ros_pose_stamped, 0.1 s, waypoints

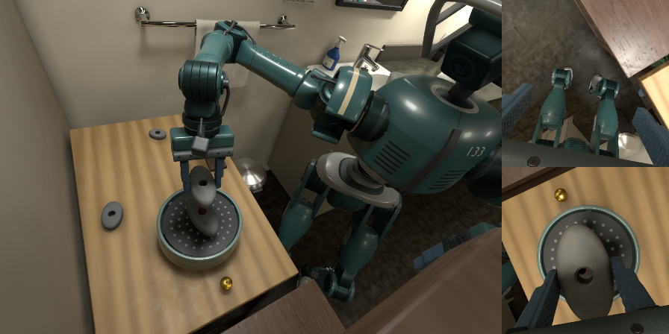R 333 -429 223, 23 17 -96, 61 -79 0, 54. L 357 50 284, 0 0 -100, 0 -100 0, 110. Base. Camera 622 -310 640, -68 -7 -73, -32 92 20
right_pose: {position: {x: 0.3331, y: -0.4293, z: 0.2229}, orientation: {x: -0.937, y: -0.319, z: -0.138, w: 0.046}}
right_gripper: {position: 0.0544}
left_pose: {position: {x: 0.3568, y: 0.0504, z: 0.2844}, orientation: {x: 1.000, y: 0.000, z: 0.000, w: 0.000}}
left_gripper: {position: 0.1100}
base: {forward: 0.0000, left: 0.0000, turn_left: 0.000}

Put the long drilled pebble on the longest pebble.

right_pose: {position: {x: 0.3344, y: -0.4248, z: 0.2221}, orientation: {x: -0.935, y: -0.322, z: -0.140, w: 0.052}}
right_gripper: {position: 0.0447}
left_pose: {position: {x: 0.3573, y: 0.0502, z: 0.2841}, orientation: {x: 1.000, y: 0.000, z: 0.000, w: 0.000}}
base: {forward: -0.0001, left: -0.0005, turn_left: 0.001}
